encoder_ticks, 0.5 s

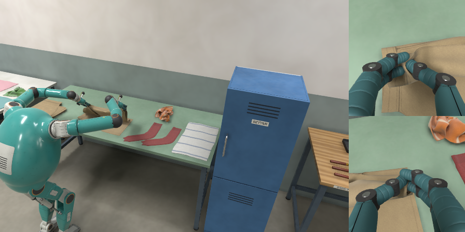R joints 92 76 -61 104 -129 63 -29, 681 -274 982, 76 -2 -65, -2 -100 0, 0, tips 0 -7 144, 12 -3 145, -12 3 146. L joints 99 54 -71 100 -135 73 -15, 668 118 911, 69 0 -72, -1 -100 -1, 0, tips 0 6 144, 12 -4 147, -12 -10 142. Torso joints 410. Base. Camera -878 -1402 2030, 79 34 -51, 42 -91 5
3096,2908,1358,3231,586,2768,1721,0,0,-7,144,12,-3,145,-12,3,146,3171,2659,1235,3184,508,2875,1875,0,0,6,144,12,-4,147,-12,-10,142,410,0,0,2048

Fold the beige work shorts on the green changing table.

3022,2955,1359,3337,499,2745,1810,0,0,2,140,12,-10,142,-12,-6,142,3131,2660,1217,3237,391,2878,1953,0,0,-19,127,12,23,132,-12,-1,138,410,0,0,2048
